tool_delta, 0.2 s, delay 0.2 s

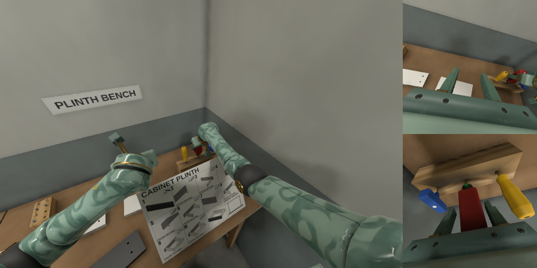R -20 532 592, -25 85 47, -88 0 -48, 66. L -221 352 325, -37 57 73, 88 -3 47, 50. Base. Head -14 37. Camera 694, 0 60 80, 100 0 0

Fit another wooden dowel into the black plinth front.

R489499446500500500500 L500500500 B500500500
